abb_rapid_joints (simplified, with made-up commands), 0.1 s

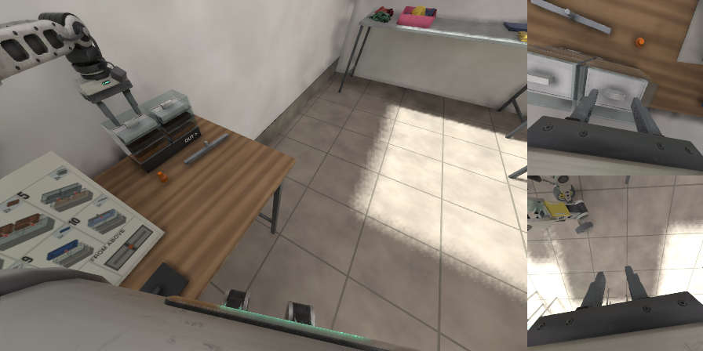R joints 115 99 -91 130 -77 111 -45, 260 -390 281, 0 0 -100, 98 -21 0, 36. L joints 97 56 -103 48 -82 87 -122, 516 516 192, 0 0 -100, -92 40 0, 60. Torso joints 423. Base. Head 10 52. Camera 114 13 509, 61 11 -79, 17 -99 0
T_ROB_R: MoveAbsJ [115.3,99.4,-91.3,129.9,-77.4,110.6,-45.0], v10, fine, tool0;
T_ROB_R: g_MoveTo 35.8;
T_ROB_L: MoveAbsJ [96.9,55.5,-103.5,48.0,-81.6,86.7,-122.0], v10, fine, tool0;
T_ROB_L: g_MoveTo 59.8;
Set_torso [423.1];
Set_base [0.0,0.0,0.0];
Set_head [9.9,52.0];

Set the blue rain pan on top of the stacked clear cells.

T_ROB_L: MoveAbsJ [100.4,56.7,-102.6,48.4,-81.3,91.7,-118.5], v200, fine, tool0;
Set_base [-0.1,0.0,0.0];
